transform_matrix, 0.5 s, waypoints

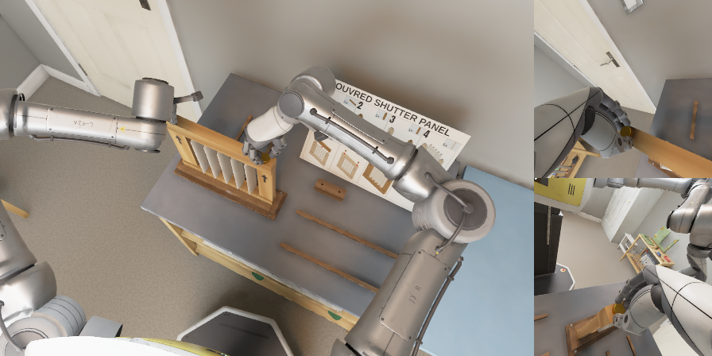R 583 -6 319, 0 0 -100, -49 87 0, 16, tips 16 33 134, 26 66 135, 7 65 135, -11 44 68. L 640 265 318, 0 0 -100, -77 -64 0, 18, tips 16 -32 134, 25 -66 135, 7 -66 135, -11 -44 70. Base. Camera 184 -133 1100, 40 12 -91, 26 -97 -2
right matrix: -0.869 -0.494 0.000 0.583 -0.494 0.869 -0.003 -0.006 0.002 -0.002 -1.000 0.319; gripper: 0.016; thumb: 0.016 0.033 0.134; index: 0.026 0.066 0.135; middle: 0.007 0.065 0.135; ring: -0.011 0.044 0.068
left matrix: 0.636 -0.772 0.000 0.640 -0.772 -0.636 -0.002 0.265 0.002 0.002 -1.000 0.318; gripper: 0.018; thumb: 0.016 -0.032 0.134; index: 0.025 -0.066 0.135; middle: 0.007 -0.066 0.135; ring: -0.011 -0.044 0.070
base: 0.000 0.000 0.000

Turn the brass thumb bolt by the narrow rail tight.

right matrix: -0.965 0.262 -0.001 0.579 0.262 0.965 -0.003 -0.002 0.000 -0.004 -1.000 0.322; gripper: 0.001; thumb: 0.020 0.069 0.119; index: 0.023 0.047 0.128; middle: 0.006 0.050 0.128; ring: -0.011 0.045 0.063
left matrix: -0.087 -0.996 0.001 0.642 -0.996 0.087 -0.003 0.265 0.003 -0.001 -1.000 0.322; gripper: 0.001; thumb: 0.019 -0.067 0.119; index: 0.023 -0.050 0.129; middle: 0.006 -0.048 0.127; ring: -0.011 -0.044 0.065
